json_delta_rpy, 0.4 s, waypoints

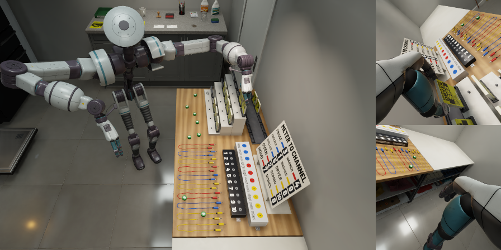R 579 -308 1097, 0 0 -100, 100 0 0, 119, tips 21 -14 152, 30 130 154, 6 130 155. L 688 573 1160, 12 17 -98, -87 50 -2, 45, tips 22 -13 153, 20 -102 154, 9 -56 78. Base. Camera 1521 -386 2194, -58 35 -73, 51 86 1

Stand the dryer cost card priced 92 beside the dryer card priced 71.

{"right": {"position": {"x": -0.1, "y": -0.1, "z": -0.2}}, "left": {"position": {"x": 0.2, "y": 0.1, "z": -19.5}, "grip": 0.25, "thumb": {"thumb_x": 0.4, "thumb_y": -20.7, "thumb_z": -2.0}, "index": {"index_x": 2.3, "index_y": 19.9, "index_z": -1.8}, "middle": {"middle_x": 0.0, "middle_y": 0.0, "middle_z": -0.1}}, "base": {"forward": 0.1, "left": 0.0, "turn_left": 0.0}}
